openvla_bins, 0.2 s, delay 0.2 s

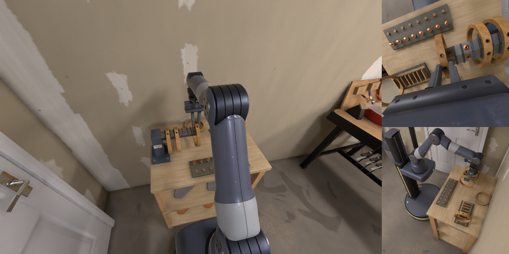R 28 -27 771, 4 83 55, -98 14 -14, 20. Base. Head -10 43. Camera 711, 0 -73 -68

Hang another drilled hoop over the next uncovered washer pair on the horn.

112 133 128 128 127 128 0 128 128 128 128 128
